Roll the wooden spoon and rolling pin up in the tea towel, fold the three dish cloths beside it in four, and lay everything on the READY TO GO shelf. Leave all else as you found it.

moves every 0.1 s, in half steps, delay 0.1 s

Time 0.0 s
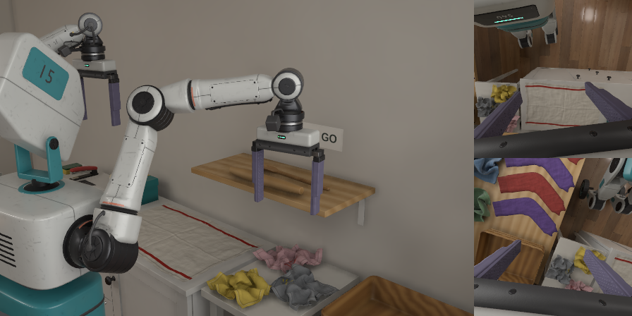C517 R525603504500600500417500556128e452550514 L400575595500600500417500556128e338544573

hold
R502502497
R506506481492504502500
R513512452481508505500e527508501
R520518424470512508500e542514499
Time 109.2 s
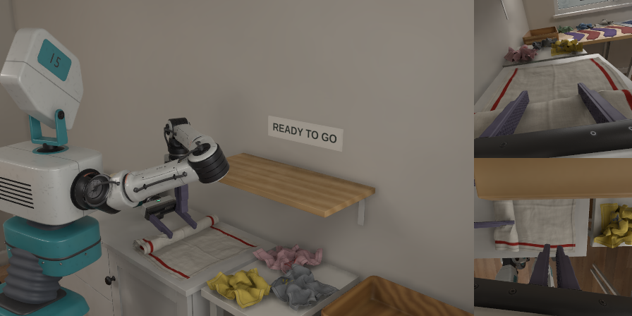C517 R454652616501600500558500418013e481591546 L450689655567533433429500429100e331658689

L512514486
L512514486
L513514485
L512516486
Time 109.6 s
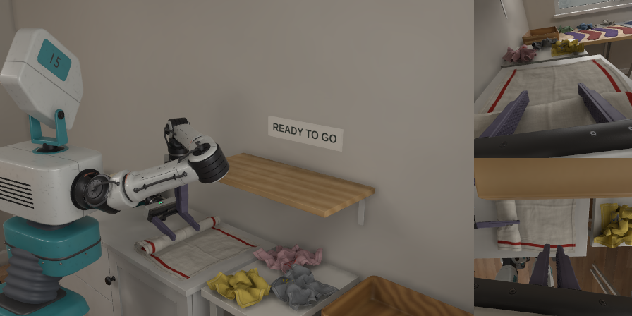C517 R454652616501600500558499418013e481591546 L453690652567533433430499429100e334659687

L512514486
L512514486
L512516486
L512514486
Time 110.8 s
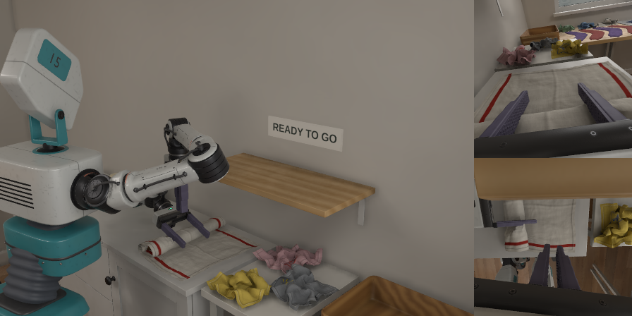C517 R454652616501600500558500418013e481591546 L462692643566534433429499429100e343659682

L512514486
L512514486
L511514485
L511514485
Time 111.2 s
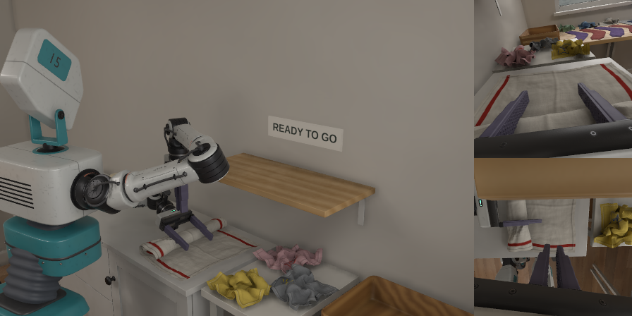C517 R454652616501600500558500418013e481591546 L465693640566534434429499429100e346660680

L512516486
L513516485
L512514486
L512514486
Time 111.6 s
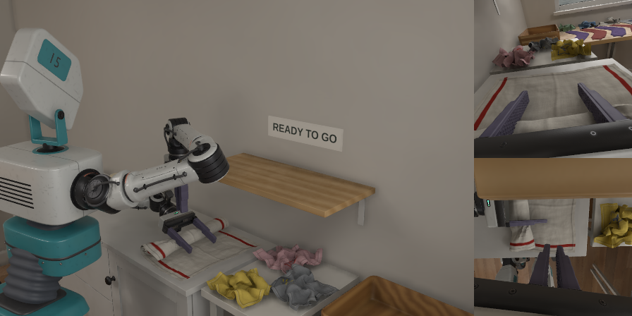C517 R454652616501600500558500418013e481591546 L468694637566534434429499429100e349660677

L511514488
L507512492
hold
hold
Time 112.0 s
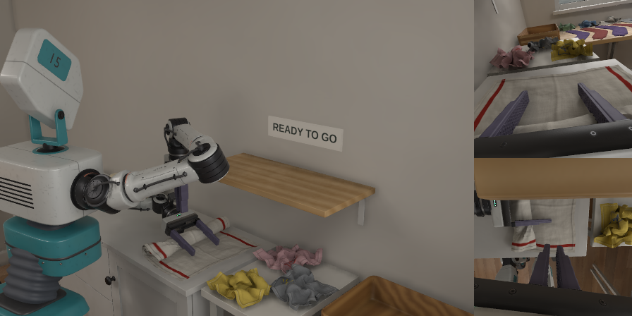C517 R454652616501600500558500418013e481591546 L471695635566535434429499429100e352659675

hold
R500500500500500500540 L500506500
R500500500500500500540 L503494495
R500500500500500500540 L507478492
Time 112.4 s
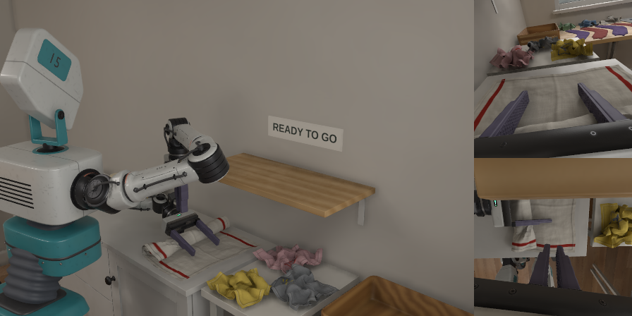C517 R454652616501600500558500418014e481591546 L471695635566535434429499429100e352659675

R500500500500500500540 L507462492
R500500500500500500540 L500456500499498497500
R499500502500500500540 L479460520
R499500502500500500533 L458466541
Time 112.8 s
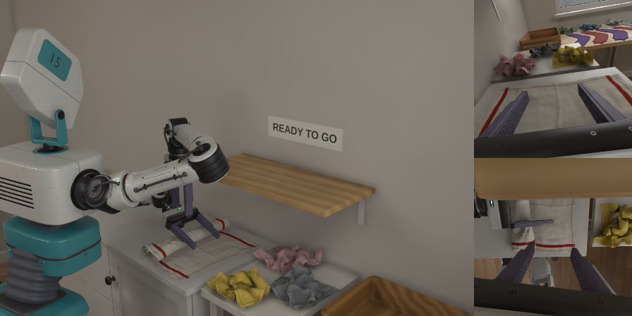C517 R454652616501600500558500418083e481591546 L471687634567534434430500429100e352657678

R498500503 L439470559
R496502502 L426474568
R495502504 L424476572
R497500505501500498500 L429478568500502500500
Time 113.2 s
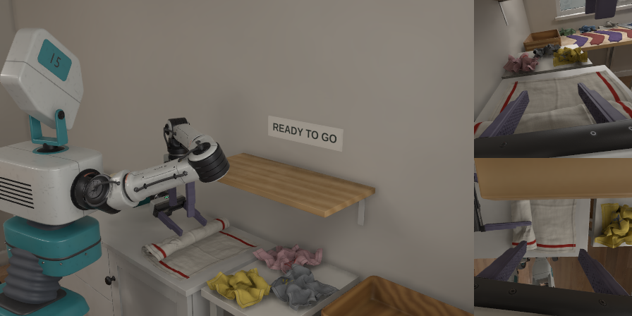C517 R453652616501600500558500418105e481590547 L457681648568534435430501428100e339655688

R497502510505498496500 L435478562502502501500
R495504513506496494500 L435476557502502504500
R493506517506496494500 L436476556502502504500
R493508521507496492500 L434478555502502504500
